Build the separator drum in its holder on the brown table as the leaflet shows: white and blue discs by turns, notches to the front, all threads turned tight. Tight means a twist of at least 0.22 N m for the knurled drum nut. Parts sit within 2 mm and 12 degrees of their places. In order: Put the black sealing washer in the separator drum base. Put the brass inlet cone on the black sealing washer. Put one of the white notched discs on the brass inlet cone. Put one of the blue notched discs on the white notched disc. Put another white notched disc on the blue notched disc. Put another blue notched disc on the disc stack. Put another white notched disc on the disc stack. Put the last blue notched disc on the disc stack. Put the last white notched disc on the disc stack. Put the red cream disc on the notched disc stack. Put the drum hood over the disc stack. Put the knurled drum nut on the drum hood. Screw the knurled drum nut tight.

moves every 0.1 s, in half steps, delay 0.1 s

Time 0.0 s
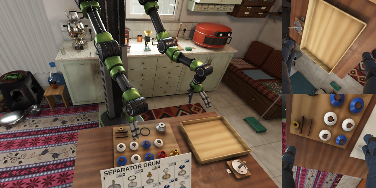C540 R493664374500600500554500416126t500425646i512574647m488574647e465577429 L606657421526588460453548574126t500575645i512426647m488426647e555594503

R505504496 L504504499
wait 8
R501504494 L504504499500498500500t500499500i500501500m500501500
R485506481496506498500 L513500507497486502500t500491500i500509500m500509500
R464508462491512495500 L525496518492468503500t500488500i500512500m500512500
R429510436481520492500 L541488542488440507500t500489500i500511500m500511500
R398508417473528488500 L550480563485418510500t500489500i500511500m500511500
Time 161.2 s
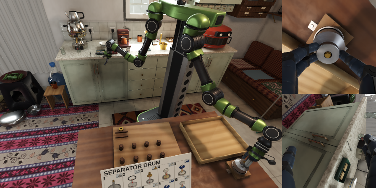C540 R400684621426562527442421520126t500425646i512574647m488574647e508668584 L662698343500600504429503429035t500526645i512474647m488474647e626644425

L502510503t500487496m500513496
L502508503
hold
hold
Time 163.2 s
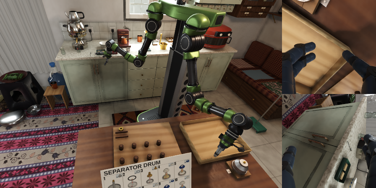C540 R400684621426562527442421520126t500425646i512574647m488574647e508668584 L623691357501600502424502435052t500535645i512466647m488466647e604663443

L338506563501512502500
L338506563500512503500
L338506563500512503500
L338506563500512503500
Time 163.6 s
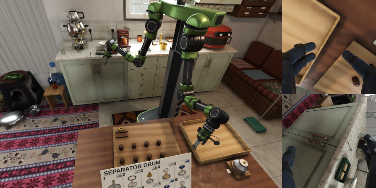C540 R400684622426562527442421520126t500425646i512574647m488574647e508668584 L595692367501600502420502440052t500535645i512466647m488466647e594668455

L339506562500512503500
L339506562500512503500
L339506562500512503500
L339506562500514503500
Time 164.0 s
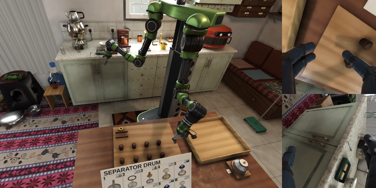C540 R400685622426562527442421520126t500425646i512574647m488574647e508668584 L568693377501600502416502446052t500535645i512466647m488466647e588670465

L339506562498514501500
L339506562498512501500
L339506562500512503500
L338504560500512503500
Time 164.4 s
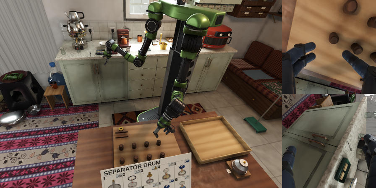C540 R400685622426562527442421520126t500425646i512574647m488574647e508668584 L542693386502600501412502452052t500535645i512466647m488466647e585671469

L338506560500512503500
L338506560500512503500
L338506560500510503500
L339508562500510503500
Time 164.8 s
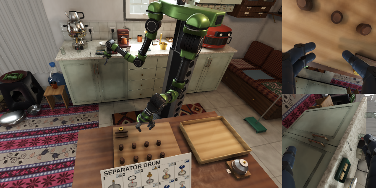C540 R400685622426562527442421520126t500425646i512574647m488574647e508668584 L511694397501600500409501459052t500535645i512466647m488466647e577670466

L341514560500510503500
L353532556500510503500
L372552548500508503500
L411566533
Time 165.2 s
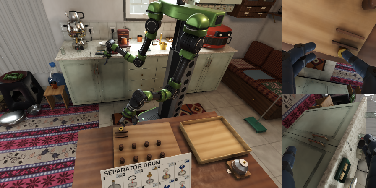C540 R400685622426562527442421520126t500425646i512574647m488574647e508668584 L488696406501600500407501464052t500535645i512466647m488466647e568668464

L451568519
L481550505
hold
hold
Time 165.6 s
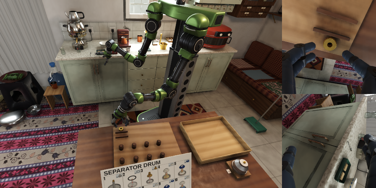C540 R400685622426562527442421520126t500425646i512574647m488574647e508668584 L476706410501600500406501466052t500535645i512466647m488466647e564667463

hold
hold
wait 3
L503502498
hold
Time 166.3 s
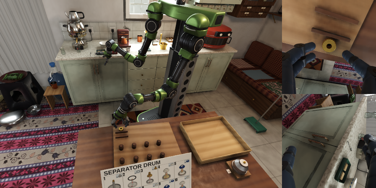C540 R400685622426562527442421520126t500425646i512574647m488574647e508668584 L476707410500600500406500466052t500535645i512466647m488466647e564667463

hold
hold
L502518499t500496500i500504500m500504500
L500534497i500503500m500503500
L500548497t500487497i500510498m500510498
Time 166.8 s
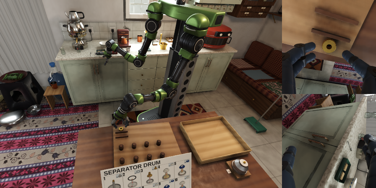C540 R400685622426562527442421520126t500425646i512574647m488574647e508668584 L476708410500600500406500466051t500534645i512466647m488467647e564667463

L500546497t500497500i500503500m500503500
L500534497t500489497i500509498m500509498
Lt500504502i500498501m500498501
Lt500504501
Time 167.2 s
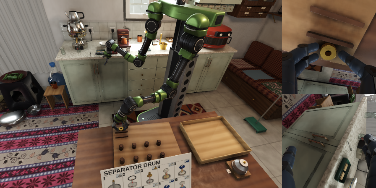C540 R400685622426562527442421520126t500425646i512574647m488574647e508668584 L476715409500600500406500466036t500526644i512473646m488473646e564667463

hold
hold
hold
Li500498500
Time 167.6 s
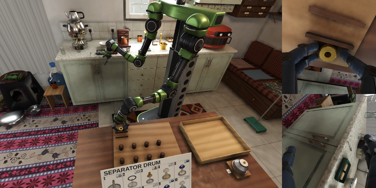C540 R400685622426562527442421520126t500425646i512574647m488574647e508668584 L476716409500600500406500466041t500530645i512472646m488472646e564667463

Lt500496500i500503500m500503500
L503502500500498500500t500488500i500511500m500511500
L503502500500496500500t500497500i500502500m500502500
Lt500494498i500505499m500505499
Lt500493497i500506498m500506498
hold
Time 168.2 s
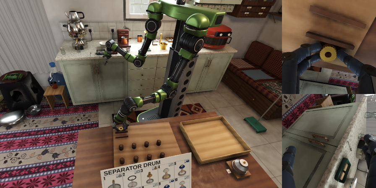C540 R400685622426562527442421520126t500425646i512574647m488574647e508668584 L476716409500600500407500464029t500523645i512477646m488477646e564667463

Lm500506499
hold
L500498500
L500478500t500494499
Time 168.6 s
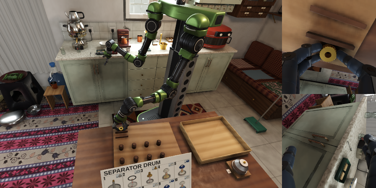C540 R400685622426562527442421520126t500425646i512574647m488574647e508668584 L476716409500600500407500464026t500522644i512479646m488479646e564667463

L503450500
L512412496
L528386490500498500500
L561384477500492500500
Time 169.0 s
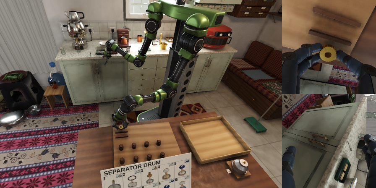C540 R400685622426562527442421520126t500425646i512574647m488574647e508668584 L476709409500600500407500464026t500522645i512479646m488479646e564667463

L595398465500484500500
L629434453502476499500
L648464446502472499500t500493498i500506499m500506498
L659488442500468497500
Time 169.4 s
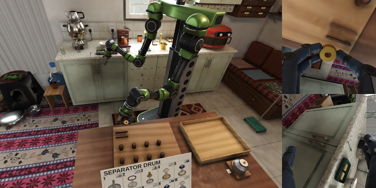C540 R400685622426562527442421520126t500425646i512574647m488574647e508668584 L488692405499600500409499458026t500521645i512479646m488479646e568668463

L660498441499468498500
L660502441499466498500
L660502441499466498500
L662502440500464497500
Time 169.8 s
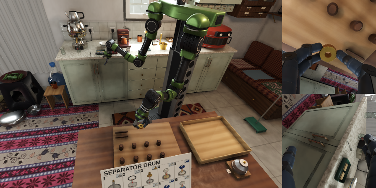C540 R400685622426562527442421520126t500425646i512574647m488574647e508668584 L514690395499600500418499442025t500521645i512479646m488479646e578670467

L663502441500464497500
L663504441502462499500
L662504440499462498500
L660502441499462498500
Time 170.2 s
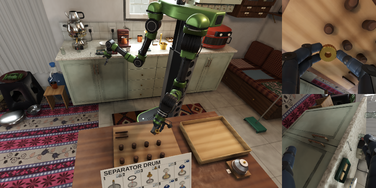C540 R400685622426562527442421520126t500425646i512574647m488574647e508668584 L544690385500600500434500425025t500521645i512479646m488479646e585671471

L660502441499462498500
L663502441499462498500
L663502441499462498500
L662502440499462498500
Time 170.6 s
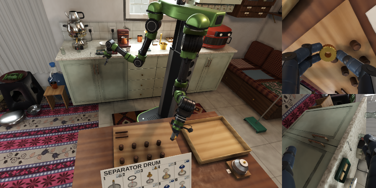C540 R400685622426562527442421520126t500425646i512574647m488574647e508668584 L566690377499600500449500414025t500521645i512479646m488479646e587671469

L662502440500462497500
L662504440500462497500
L663502441500462497500
L663502441499462498500
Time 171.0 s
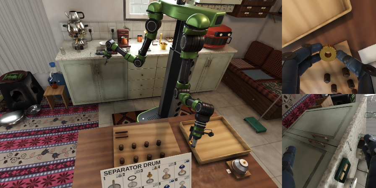C540 R400684622426562527442421520126t500425646i512574647m488574647e508668584 L596690366500600500471500404025t500521645i512479646m488479646e592669460

L663500441499464498500
L663502441499466498500
L663502441499466498500
L663502441499468498500
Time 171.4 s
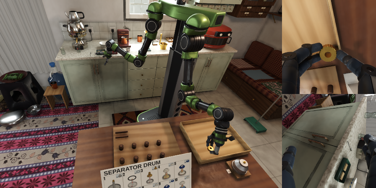C540 R400684622426562527442421520126t500425646i512574647m488574647e508668584 L618690358500600500488500401025t500521645i512479646m488479646e597667452

L662500443499468498500
L656500445499472498500
L644500449499474498500
L620500458
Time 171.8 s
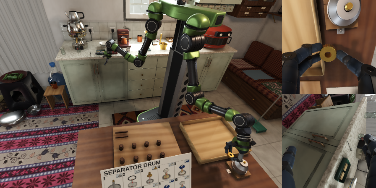C540 R400684621426562527442421520126t500425646i512574647m488574647e508668584 L647690347500600500508500400025t500521645i512479646m488479646e611658437

L592500468
L556500481
hold
hold
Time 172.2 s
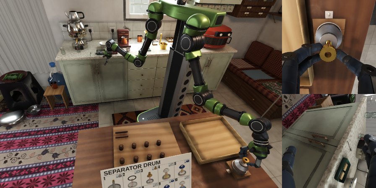C540 R401684621426562527442421520126t500425646i512574647m488574647e508668584 L661690342500600500513500401025t500521645i512479646m488479646e617654432

hold
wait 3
L501500504
hold
hold
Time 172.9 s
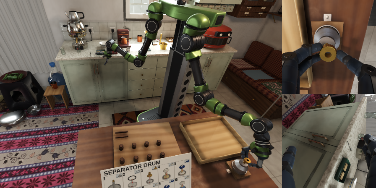C540 R400684621426562527442421520126t500425646i512574647m488574647e508668584 L662690342500600500513500401025t500521645i512479646m488479646e617653432

L500500503
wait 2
L501502502
L502506503
L501512504
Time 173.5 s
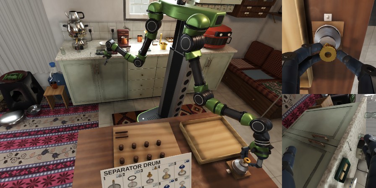C540 R400684621426562527442421520126t500425646i512574647m488574647e508668584 L662690342500600500513500401025t500521645i512479646m488479646e617654432

L502514506
L502516506
L502514503
L501514502
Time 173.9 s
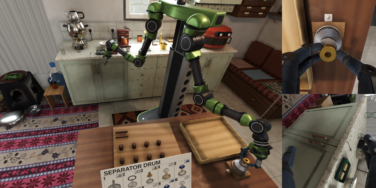C540 R400684621426562527442421520126t500425646i512574647m488574647e508668584 L662693343500600500513500401025t500521645i512479646m488479646e617654433

L501514502
L500514503
hold
hold
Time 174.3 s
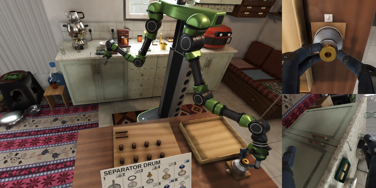C540 R400684621426562527442421520126t500425646i512574647m488574647e508668584 L663695343500600500513500401025t500521645i512479646m488479646e617654433

L501500502
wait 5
L498500501501510502500i500507498m500506499
L498502501500526503500
L498502501501560502500
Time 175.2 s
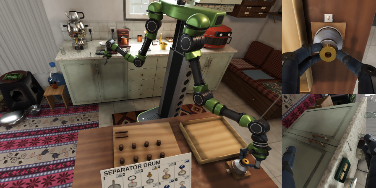C540 R400684621426562527442421520126t500425646i512574647m488574647e508668584 L662694343500600500513500401025t500521645i512479646m488479646e617654433

L500502503498590501500t500492498
L500502503498614501500
L500502503498622501500
L501502502498624501500
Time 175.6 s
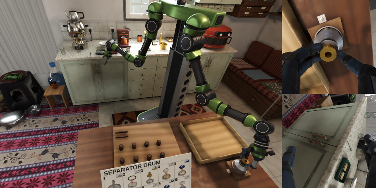C540 R400684621426562527442421520126t500425646i512574647m488574647e508668584 L662694343500600501471501404025t500522645i512479646m488479646e621651431

L501502502498624501500
L500502503498624501500
L500502503498624501500
L500502503500624503500
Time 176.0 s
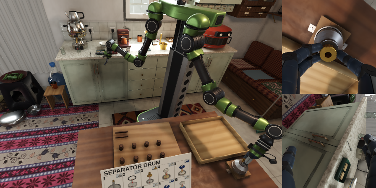C540 R400684622426562527442421520126t500425646i512574647m488574647e508668584 L662695343501600500415501447025t500521645i512479646m488479646e628642423

L500500503500618503500
L500500503500586503500
hold
hold
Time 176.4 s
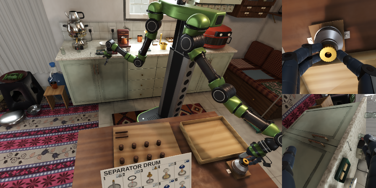C540 R400684621426562527442421520126t500425646i512574647m488574647e508668584 L662695343500600500400500510025t500521645i512479646m488479646e633626413

hold
hold
L501502502502498499500t500494498i500506498m500504499
L501502502502492499500t500498500i500502500m500502500
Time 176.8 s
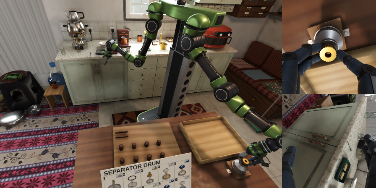C540 R401684621426562527442421520126t500425646i512574647m488574647e508668584 L662695343499600500401499517025t500521645i512479646m488479646e634624411

L501500502502468499500t500501500i500499500m500499500
L500502500500438500500t500502500i500498500m500498500
L501502502499408498500t500503500i500497500m500497500
L501502502499388498500
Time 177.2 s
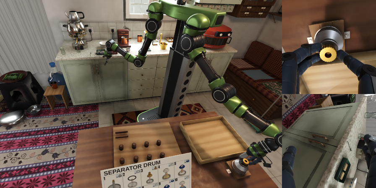C540 R401684621426562527442421520126t500425646i512574647m488574647e508668584 L662695343500600501401500489030t500524645i512477646m488477647e632631416

L501500502497378500500
L500500500498376501500
L500500500498374501500m500499500
L498500501498374501500t500501500i500499500
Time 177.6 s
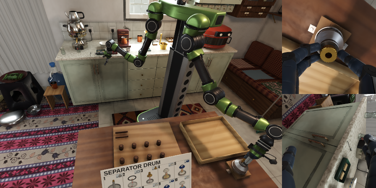C540 R400684621426562527442421520126t500425646i512574647m488574647e508668584 L662695343500600501431501427032t500525645i512476646m488476647e626645426

L500500503499374498500
L500500503499374498500t500501500
L501500502499374498500
L501500502497380500500
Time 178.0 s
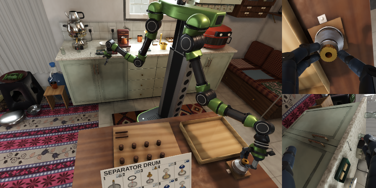C540 R400684621426562527442421520126t500425646i512574647m488574647e508668584 L662695343500600501488501401034t500526645i512475646m488475647e620652431

L502500499497414500500
hold
L500502500499484498500
hold
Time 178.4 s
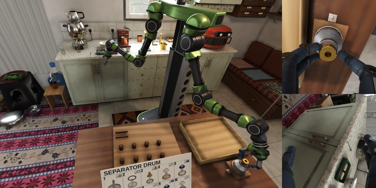C540 R400684621426562527442421520126t500425646i512574647m488574647e508668584 L663695343500600500534500406034t500526645i512475646m488475647e615655433

hold
hold
L501500502500502500500t500496500i500504500m500505500
L502500503500506500500
L502498503500514500500t500496500i500504500m500505500
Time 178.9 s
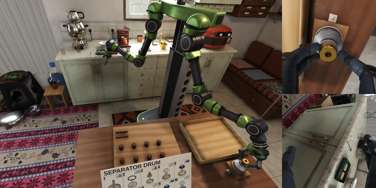C540 R400684621426562527442421520126t500425646i512574647m488574647e508668584 L662695343500600500534500406033t500526645i512475646m488476647e615655433

L502500503500524500500t500496500i500505500m500505500
L501500502501548502500t500499500i500501500m500502500
L501500502501574502500t500495499i500503499m500504499
L501502502501606502500t500491497i500506498m500506498
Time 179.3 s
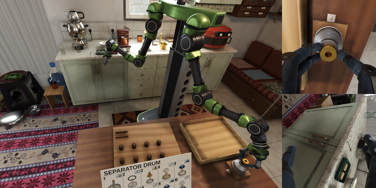C540 R400684621426562527442421520126t500425646i512574647m488574647e508668584 L662694343500600501517501401028t500523646i512478647m488479647e617654433

L500502503500628500500t500490496m500507497
L500500503498642501500t500489496i500508498m500508497
L500500503498648501500t500490497
L501500502500650503500
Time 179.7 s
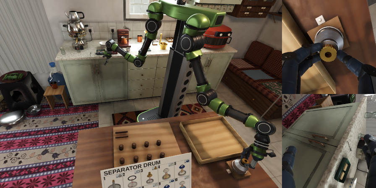C540 R400684621426562527442421520126t500425646i512574647m488574647e508668584 L662695343501600501449502414025t500522645i512479646m488480646e624647428

L500500503500652503500
L500500503501652504500
L500500503501644504500
L497498502501602504500
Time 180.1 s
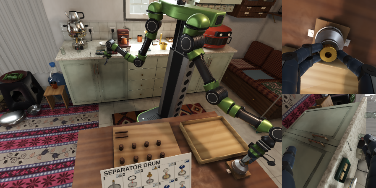C540 R400684622426562527442421520126t500425646i512574647m488574647e508668584 L662695343502600500404502472025t500522645i512479646m488480646e630636419

L497498502502556503500
L498498504501520502500
hold
Lt500492498i500506498m500507498
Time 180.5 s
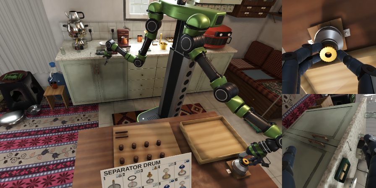C540 R401684621426562527442421520126t500425646i512574647m488574647e508668584 L662695343500600500401500517025t500522645i512479646m488480646e633624411

Lt500493499i500505499m500506499
Lt500497499i500503499m500503499
L501500502500498500500t500500499i500501500m500501500
L501500502500480500500t500501500i500499500m500499500
L501500502500452500500t500503500i500497500m500498500
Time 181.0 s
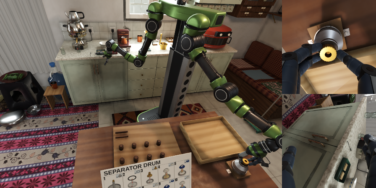C540 R401684621426562527442421520126t500425646i512574647m488574647e508668584 L662695343500600500401500517027t500523645i512478647m488479647e633625412

L501502502500422500500m500497500
L501502502500398500500
L501502502500384500500i500498500m500498500
L501500502500376500500t500501500
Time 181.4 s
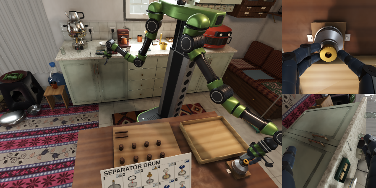C540 R401684621426562527442421520126t500425646i512574647m488574647e508668584 L662695343500600501402501481032t500525645i512476647m488476647e631633417

L500500500497374500500
L500500500497372500500
L498500501497372500500
L500500503500374500500
